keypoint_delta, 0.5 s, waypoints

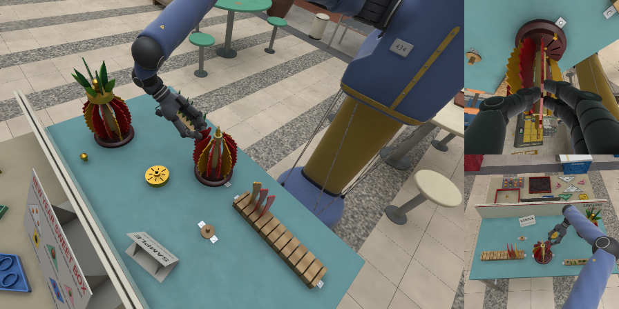R -46 610 616, 69 71 -17, 27 -3 96, 0, tips 0 -11 176, 15 10 178, -15 11 178. Base. Camera 813, 10 76 65, 99 -13 0

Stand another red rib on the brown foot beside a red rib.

R500505503500500495501500495t500510496i500490496m500491496 B500500500
